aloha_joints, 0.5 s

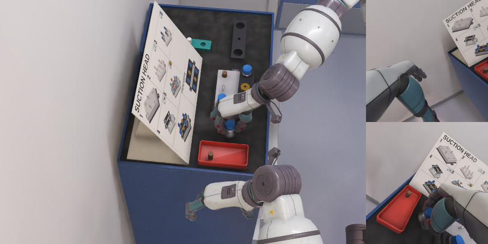R joints 2 124 48 129 78 -63 74, 664 -219 1012, 3 -1 -100, 100 -4 3, 20, tips 22 37 153, 34 78 155, 9 78 154. L joints 146 46 -74 116 80 -97 67, 683 124 1140, 0 0 -100, -100 0 0, 119, tips 22 14 152, 30 -130 154, 6 -130 154. Torso joints 268. Base. Camera 709 729 2489, 6 -54 -84, -100 -8 -2
[2.541, 0.811, -1.299, 2.020, 1.393, -1.700, 1.169, 1.00, 0.022, 0.014, 0.152, 0.030, -0.130, 0.154, 0.006, -0.130, 0.154, 0.036, 2.170, 0.830, 2.243, 1.367, -1.106, 1.288, 0.17, 0.022, 0.037, 0.153, 0.034, 0.078, 0.155, 0.009, 0.078, 0.154, 0.268, 0.000, 0.000, 0.000]

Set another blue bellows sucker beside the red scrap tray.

[2.541, 0.811, -1.299, 2.020, 1.392, -1.699, 1.169, 1.00, 0.022, 0.014, 0.152, 0.030, -0.130, 0.154, 0.006, -0.130, 0.154, 0.010, 2.165, 0.812, 2.260, 1.317, -1.084, 1.322, 0.20, 0.022, 0.036, 0.153, 0.034, 0.079, 0.155, 0.009, 0.079, 0.154, 0.268, 0.000, 0.000, 0.000]
